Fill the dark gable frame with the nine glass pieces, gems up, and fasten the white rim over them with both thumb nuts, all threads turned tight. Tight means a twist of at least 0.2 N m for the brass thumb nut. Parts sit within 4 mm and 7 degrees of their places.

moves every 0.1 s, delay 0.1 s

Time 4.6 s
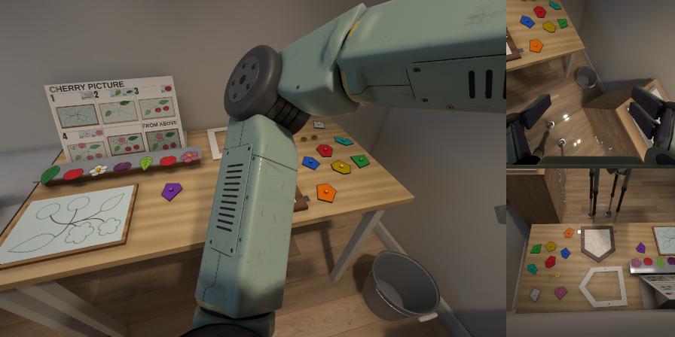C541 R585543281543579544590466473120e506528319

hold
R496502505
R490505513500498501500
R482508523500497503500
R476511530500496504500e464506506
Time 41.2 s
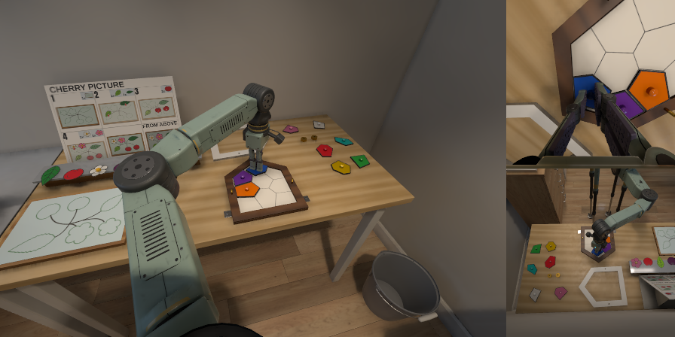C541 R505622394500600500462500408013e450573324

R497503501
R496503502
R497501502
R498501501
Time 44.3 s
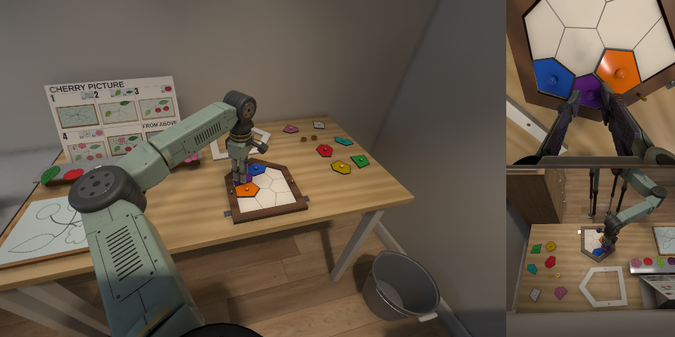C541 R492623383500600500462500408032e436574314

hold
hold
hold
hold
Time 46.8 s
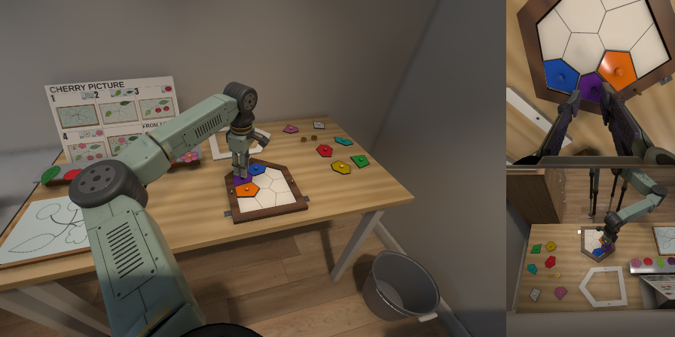C541 R493617385500600500461500408032e437572315

R528502527
R522514520
R512520511
R504519504
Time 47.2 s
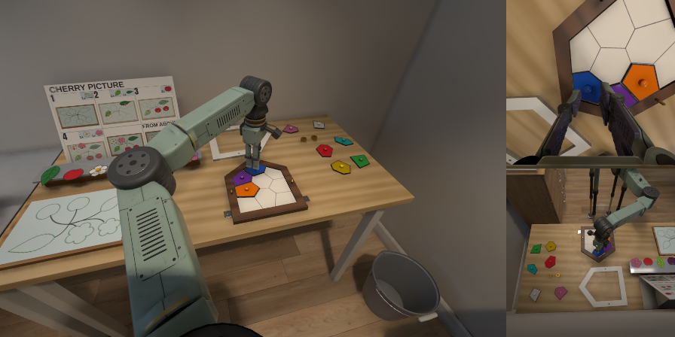C541 R503618394500600499461499408032e449570323

R501513502501500500475
R500507500
hold
hold
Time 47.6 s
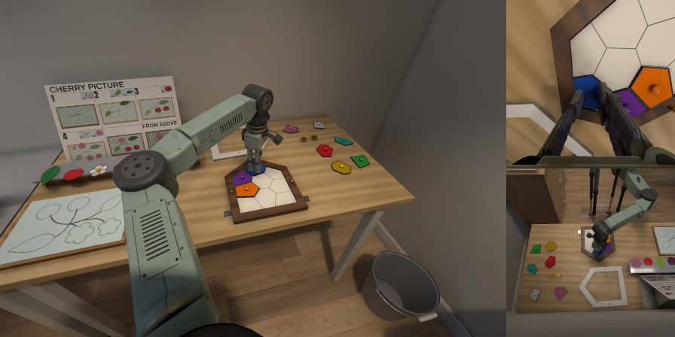C541 R504623395500600500461500408020e450573323

hold
hold
hold
hold
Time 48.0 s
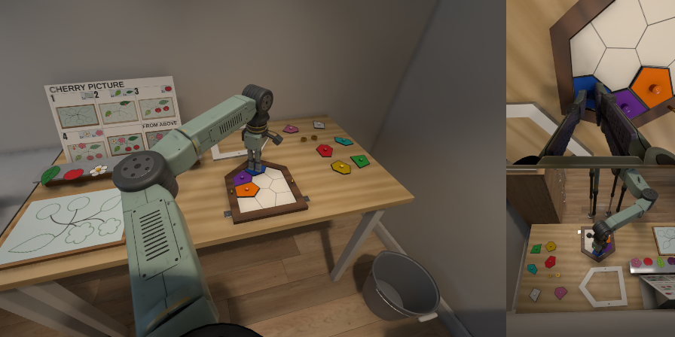C541 R504623395500600500461500408013e449573323

R498500501
R497501502
R497501502
R498501501
hold
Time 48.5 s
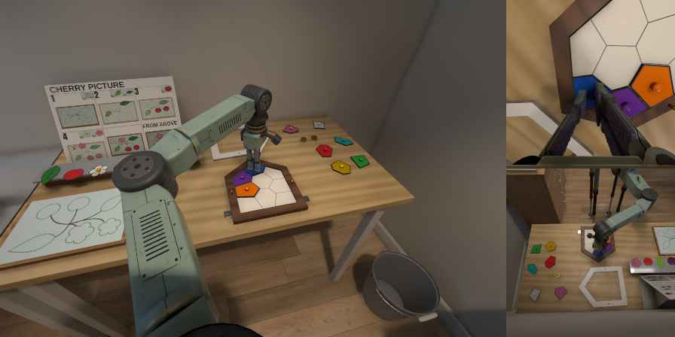C541 R503623396500600500461500408013e449573323

R499501501
hold
hold
R499501501500500500519
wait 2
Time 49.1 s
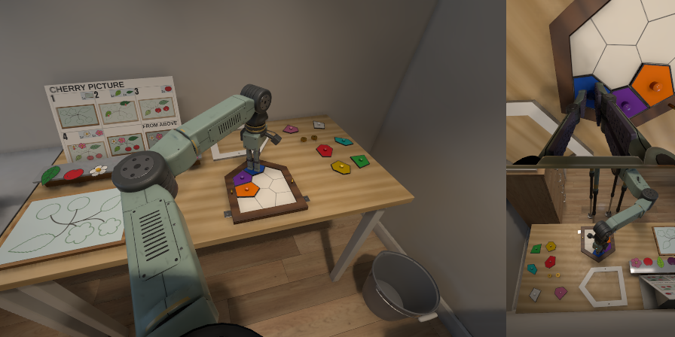C541 R502623396500600500461500408014e449573323

hold
hold
hold
hold
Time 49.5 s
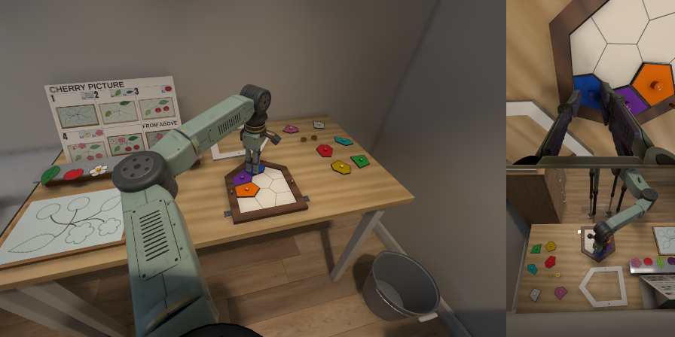C541 R502623396500600500461500408032e449573323

hold
R500490500501499500500e499499499
R497479499503496501500
R487472497506491502500
R474472495510486502500
R462480493514482502500
